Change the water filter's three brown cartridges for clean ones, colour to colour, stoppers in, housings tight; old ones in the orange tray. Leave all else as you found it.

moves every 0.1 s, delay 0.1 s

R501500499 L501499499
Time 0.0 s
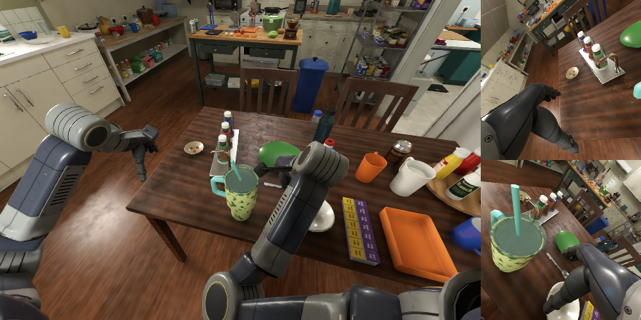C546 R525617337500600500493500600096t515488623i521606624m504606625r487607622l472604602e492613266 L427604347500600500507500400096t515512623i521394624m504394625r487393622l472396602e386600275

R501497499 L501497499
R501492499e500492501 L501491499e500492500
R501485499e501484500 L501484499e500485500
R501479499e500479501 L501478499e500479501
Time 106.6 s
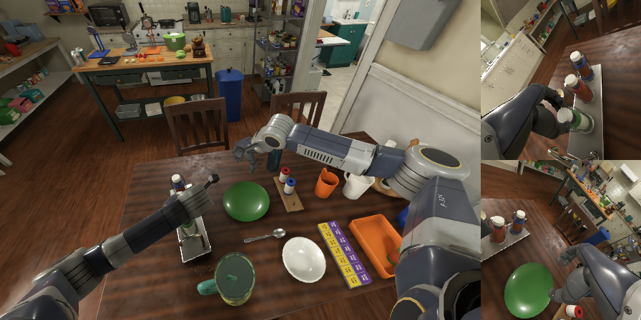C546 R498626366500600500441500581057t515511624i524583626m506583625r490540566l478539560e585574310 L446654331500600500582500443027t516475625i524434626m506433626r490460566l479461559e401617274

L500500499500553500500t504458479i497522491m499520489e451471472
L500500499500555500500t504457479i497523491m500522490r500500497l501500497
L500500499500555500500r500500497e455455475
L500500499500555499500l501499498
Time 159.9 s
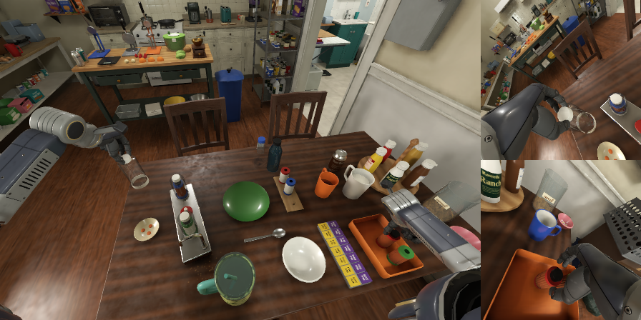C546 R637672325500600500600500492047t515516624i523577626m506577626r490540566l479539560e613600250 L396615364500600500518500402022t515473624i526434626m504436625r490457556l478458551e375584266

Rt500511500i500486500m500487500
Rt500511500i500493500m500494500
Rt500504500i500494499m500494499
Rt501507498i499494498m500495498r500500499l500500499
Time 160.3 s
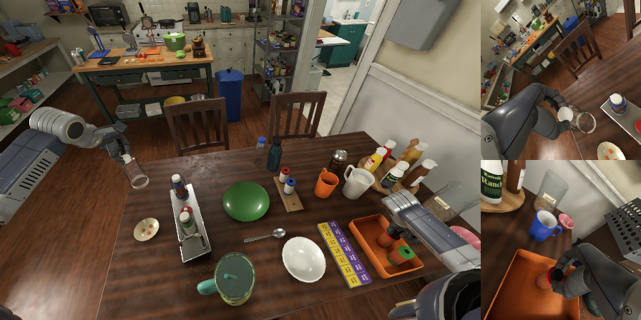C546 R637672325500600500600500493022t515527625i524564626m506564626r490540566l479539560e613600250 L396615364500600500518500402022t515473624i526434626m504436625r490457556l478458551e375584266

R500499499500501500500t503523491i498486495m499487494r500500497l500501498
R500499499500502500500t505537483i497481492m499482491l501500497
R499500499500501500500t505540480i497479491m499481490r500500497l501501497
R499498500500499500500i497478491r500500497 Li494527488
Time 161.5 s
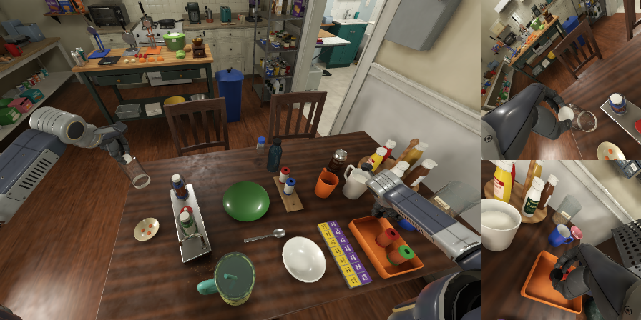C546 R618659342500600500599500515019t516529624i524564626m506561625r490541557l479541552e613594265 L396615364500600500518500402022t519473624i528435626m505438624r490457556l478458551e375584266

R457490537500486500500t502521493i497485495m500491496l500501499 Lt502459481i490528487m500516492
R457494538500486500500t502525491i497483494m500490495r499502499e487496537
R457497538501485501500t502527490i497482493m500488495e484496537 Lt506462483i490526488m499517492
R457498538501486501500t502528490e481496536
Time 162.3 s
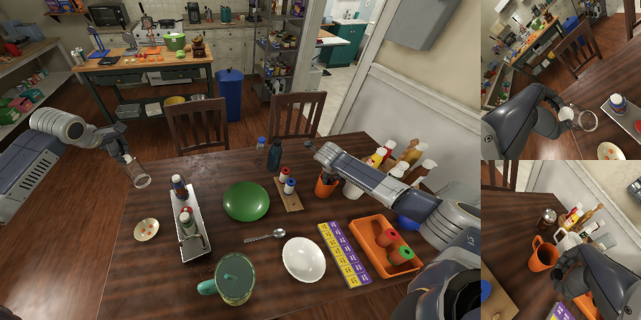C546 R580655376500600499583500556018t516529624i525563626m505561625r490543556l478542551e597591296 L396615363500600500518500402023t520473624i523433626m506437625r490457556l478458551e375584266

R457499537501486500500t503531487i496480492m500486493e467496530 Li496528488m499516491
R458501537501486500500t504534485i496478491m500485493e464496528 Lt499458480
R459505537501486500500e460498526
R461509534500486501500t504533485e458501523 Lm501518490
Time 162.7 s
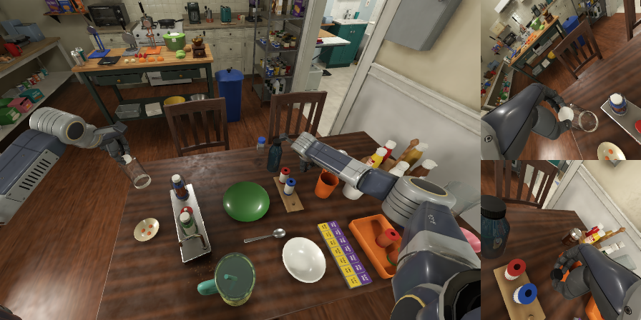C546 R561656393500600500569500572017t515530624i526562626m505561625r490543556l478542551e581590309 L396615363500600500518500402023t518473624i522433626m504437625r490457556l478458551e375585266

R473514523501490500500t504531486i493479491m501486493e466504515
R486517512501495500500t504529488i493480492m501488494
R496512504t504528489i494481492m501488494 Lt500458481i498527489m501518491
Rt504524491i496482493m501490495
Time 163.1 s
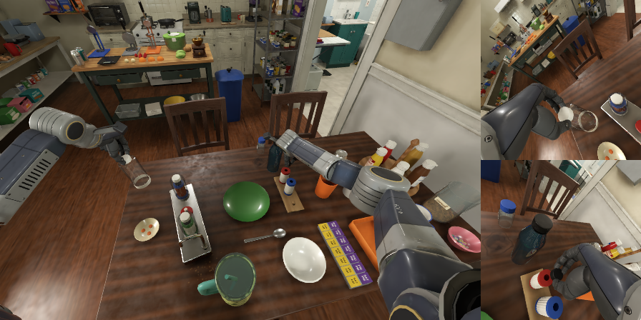C546 R550662403500600499559500581017t515530623i525563626m505561625r490543556l478542551e570591313 L396615363500600500518500402023t518473624i522433626m505437625r490457556l478458551e375584265

R502499498501500500500t503521493i496484494m501492496
Rt502517495i497485495m501493497 Lt499457480i502526490m500517492
hold
Rt502521493
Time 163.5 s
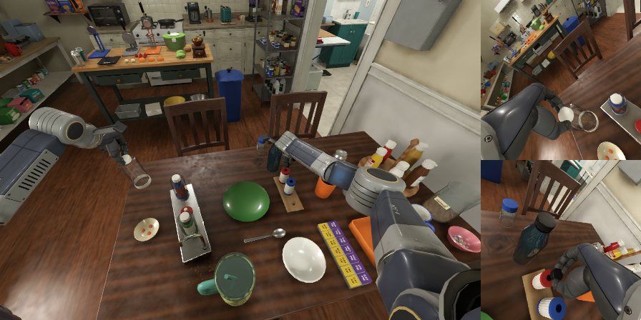C546 R550663403500600500559500581019t516528624i524563626m506561625r490543556l478542551e570592313 L396615363500600500518500402024t514474624i521434626m507436625r490457556l478458551e375584266

R501499499t502523492i497485494
Rt502525491i497484494m500491496 Lt510459481i497525489m498519491
Rt502526490i497483493m500490495 Lt514461483
Rt503528489i497482493m500489495
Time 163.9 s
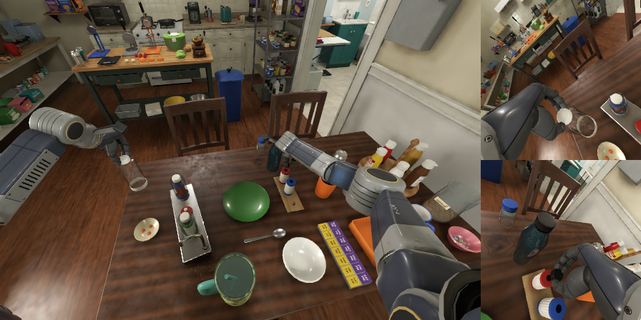C546 R550663403500600500559500581018t515528624i524562626m506561625r490543556l478542551e570592312 L396615363500600500518500402020t504471623i527438625m509434625r490457556l478458551e375584266

R501501499t503529489i496482493 Lt517464485i492521491m496518492
R501510499t503530488i496481492m499488495 Lt518465486i492520491m496517493
R501519499t504530488 Lt519465486i493520491
R501519498t504531487i496481492 Lt516462484m498517492
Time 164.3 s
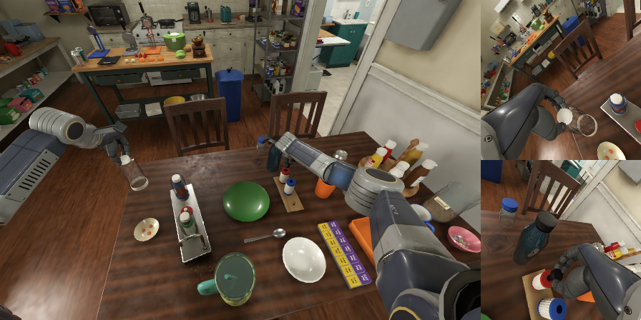C546 R550666403500600500559500581018t515529624i525562625m506561625r490543556l478542551e568594312 L396615363500600500518500402023t509474624i525436625m507435625r490457556l478458551e375584266

R501514498 Lt512460482i495524490
R501507499 Lt506457480m499516492
Rt504529488 Lt503456479
Lt501456479
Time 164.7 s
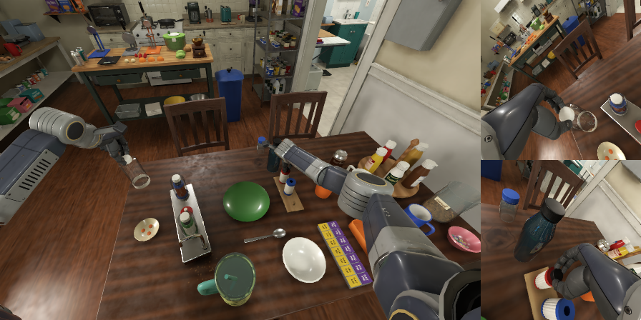C546 R550671403500600500559500581018t515529624i525562625m506561625r490543556l478542551e566595312 L396615363500600500518500402023t520474625i520434625m506438624r490457556l478458551e375584266

Lt500456479
Rt503522492i497485494m500491496
Rt501508498i499495499m500497499
Rt500499500i500501500m500501500
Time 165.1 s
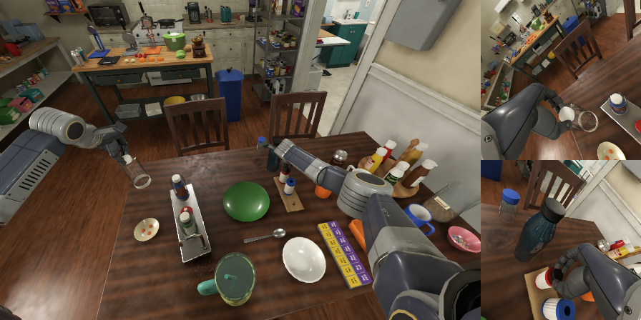C546 R550671403500600500559500581018t515529624i525562625m506561625r490543556l478542551e566595312 L396615363500600500518500402023t519474625i520434625m506438625r490457556l478458551e375584266

Rt500498500i500502500m500502500 Lt500457479
Rt500497500i500503500m500503500
R501500498t500497500i500504500m500504500
Rt500489500i499512500m500513500r500498504l500498504 Lt500457480
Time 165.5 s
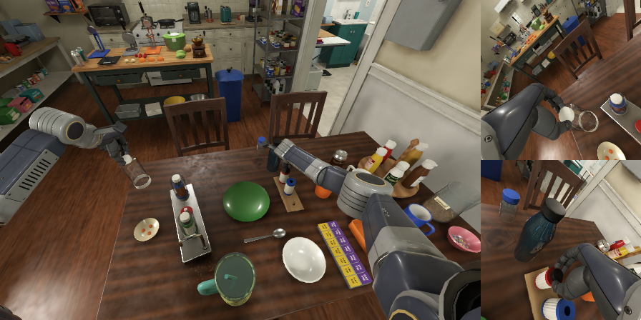C546 R550671403500600500559500581025t515525624i525566626m506564625r490543556l478542551e566595312 L396615363500600500518500402024t517474624i521434625m506437625r490457556l478458551e375584266

Rt500487500i499515499m500516500r500499504l500499503
Rt500490500r500498507l501498506
Ri500505500l501500503
Rr500500504l500500503 Lt506458480m499518491
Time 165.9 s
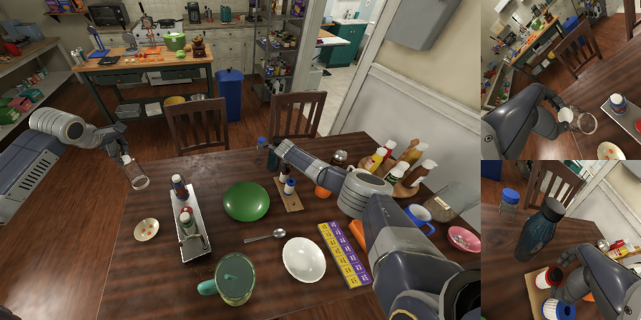C546 R550672403500600500559500581052t515513624i524580625m506580625r490541562l478540556e566595312 L396615363500600500518500402024t511473624i521434625m506436625r490457556l478458551e375584266

Rr500500502l500500502
R500500499r500500502
R499507499
R499514498r500500501l501500501 Lt508458481m500519491
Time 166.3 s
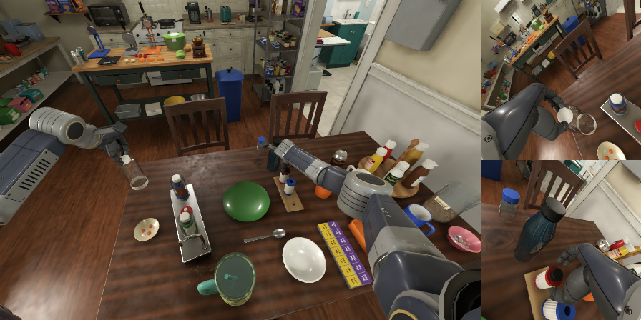C546 R550672403500600500559500581053t515512624i524581626m506581625r490540565l478540558e565596312 L396615363500600500518500402023t511473624i521434625m505436625r490457556l478458551e375584266

R500510498
hold
hold
R501499498
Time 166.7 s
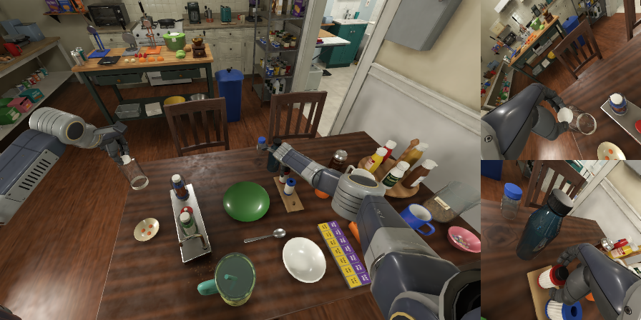C546 R550676403500600500559500581053t515512624i524580626m506581625r490541566l479540559e563597312 L396615363500600500518500402024t511473624i521434625m505436625r490457556l478458551e375584266

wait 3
R501499498
Lt509458480
hold
hold
R501499498500499500500t500509501i500491500m501492501
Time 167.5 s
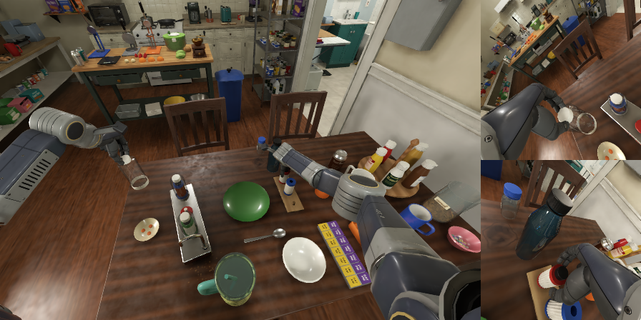C546 R550676403500600500559500581053t515512624i524580626m506581625r490541566l479540559e564597312 L396615363500600500518500402024t513474624i521434625m505436625r490457556l478458551e375584266

Rt500513501i500488500m501488501
Rt500512500i500487500m500488500
Rt500506500i499499500
Rt501509498i499495499m500496498
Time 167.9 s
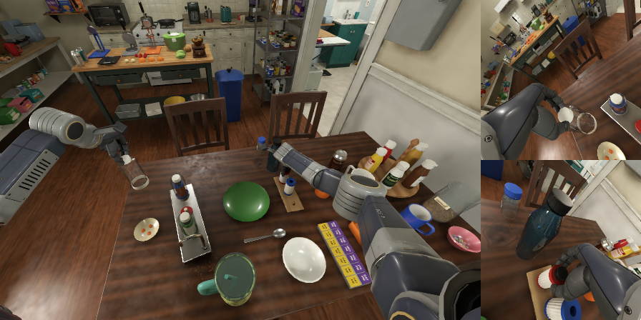C546 R550676403500600500559500581037t514520625i525572626m506571626r490541566l479540559e564597312 L396615363500600500518500402024t514474624i521434625m505436625r490457556l478458551e375584266

Rt503527492i498487496m500488495r500500498l500500498
Rt505541483i497478493m499481491r500500497
R500497499500501500500t505544481i497476492m499479491l501500497
R500488498t505544481i497475492m499478491r500500497 Lt505457480m500518491
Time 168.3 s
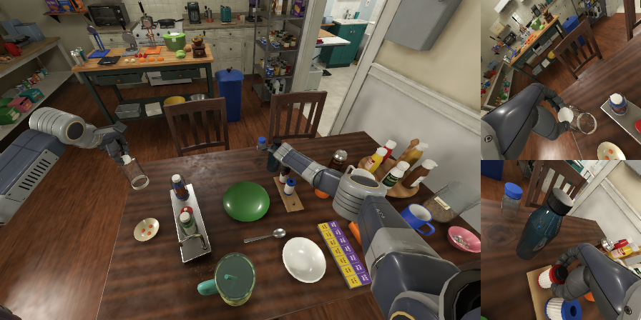C546 R550676403500600500559500581034t515523624i524571626m506571625r490540563l479540557e564597312 L396615363500600500518500402024t514474624i521434625m505436625r490457556l478458551e375584265

R498478497500499500500r500500497l501501498
R488478490500494500500l500500498e517491499
R475481482500488501500r500500497l500500498e520493497
R464484474500483500500e519497494
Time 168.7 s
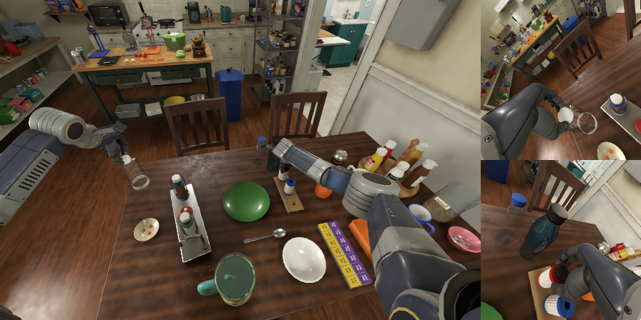C546 R544667399500600500551500586033t515523624i525571626m505571625r490540560l479540554e572594311 L396615363500600500518500402024t513474624i521434625m506436625r490457556l478458551e375584265

R456485470500480500500t505541483i496477493m500479492r500501497l500501498e515498494
R453486468500479500500t504540484l500501498e510498497
R452485468500479500500t504539484i496478493m500480492r500501498e506497499
R452485468499479501500r500501498l500501499e502496501
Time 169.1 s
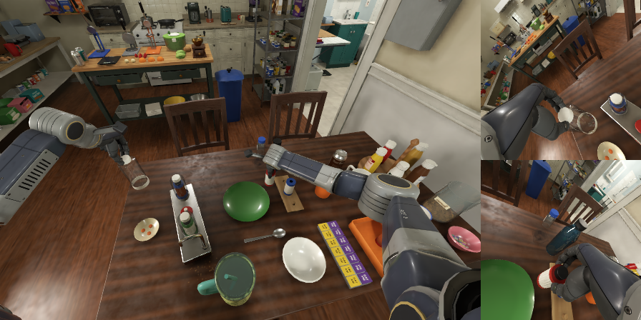C546 R524661386501600501522499597034t514523624i525571626m506571625r490541557l478541552e577593309 L396615363500600500518500402024t513474624i521434625m506436625r490457556l478458551e375584266

R453485469499478501500t504538485l500501499e498495503
R453485469500478500500r500501499e495495504
R452486469500479500500e491495506
R450490473499479500500e485496508
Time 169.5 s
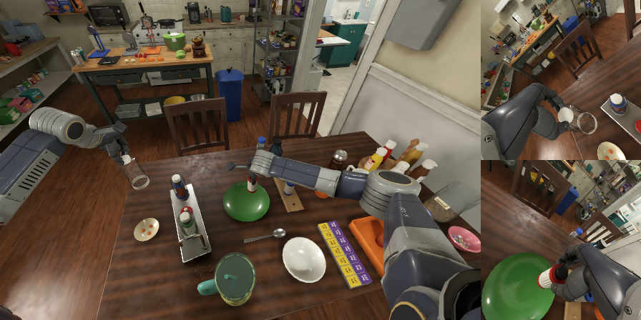C546 R502655372500600501489500599034t514522624i524571626m506571625r490542556l478542551e576591311 L396615363500600500518500402024t513474624i521434625m506436625r490457556l478458551e375584266

R448494477499479501500e479496510
R446496481500479501500e473496511 L501499499
R445498484500479500500e467497511
R444499485500479500500e463497510
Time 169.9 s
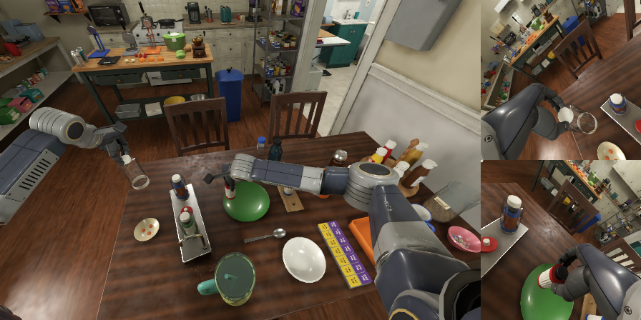C546 R478653363501600500458500591034t514522624i524571626m506571625r490542556l478542551e564589316 L396615363500600500518500402024t513474624i521434625m506436625r490457556l478458551e375584266

R445499485500479501500e462497508
R445499485500478501500e461497505
R445499485500479501500e459499502
R447498485500480501500m500481493r499501500e457499500
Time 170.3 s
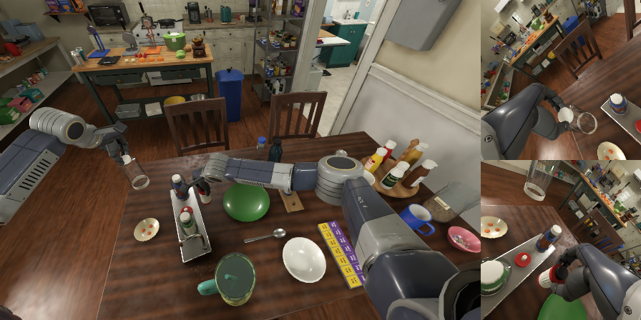C546 R453653357500600499431501572034t514522624i524571626m506571625r490542556l478542551e546588318 L396615363500600500518500402024t513474624i521434625m506436625r490457556l478458551e375584266

R452500486501481501500e459500497
R467507490501487501500
R484514494500494500500
R496511498500498500500
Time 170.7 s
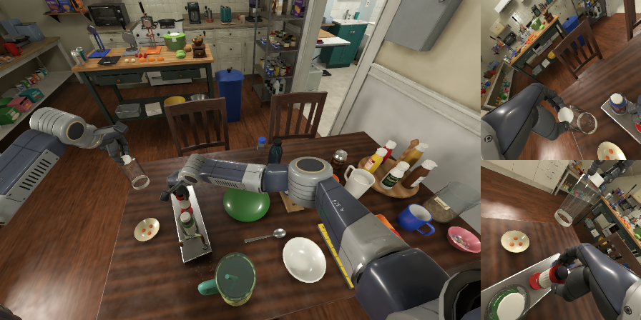C546 R437657353501600500418501557034t514522624i524571626m506571626r489543556l478542551e533589316 L396615363500600500518500402024t513474624i521434625m506436625r490457556l478458551e376585266

R501503499
hold
hold
R501505499t504537486
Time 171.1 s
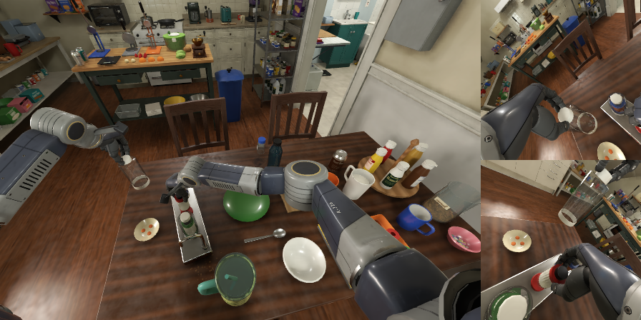C546 R437658353500600500417500556034t514522624i524571626m506571626r489543556l478542551e532590316 L396615363500600500518500402024t513474624i521434625m506436625r490457556l478458551e375584266

R501512500
R502513500
R502511499
R502510499
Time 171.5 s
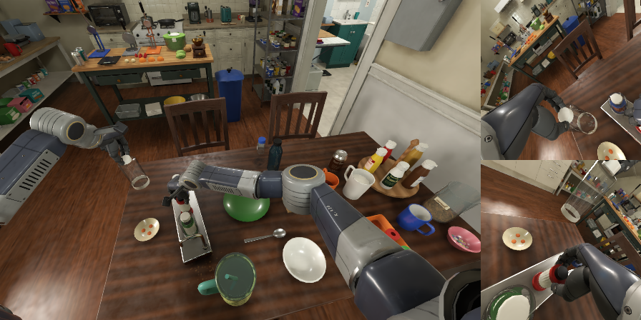C546 R437663353500600500417500556034t514522624i524571626m506571626r489543556l478542551e531592314 L396615363500600500518500402024t513474624i521434625m506436625r490457556l478458551e375585266

R502510499
R501505499
hold
R501500498
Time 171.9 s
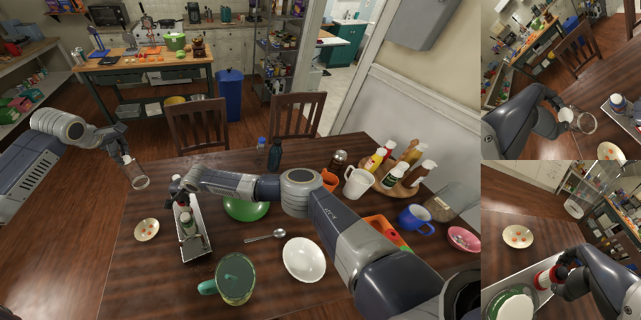C546 R437666353500600500417500556034t514522624i524571626m506571625r489543556l478542551e530594314 L396615363500600500518500402024t513474624i521434625m506436625r490457556l478458551e375585266

hold
Rt502529491i498484496m500486495
R501501499500499500500t501510498i499494499m500495499
Rt500499500i500501500m500501500
Rt500498500i500502500m500502500
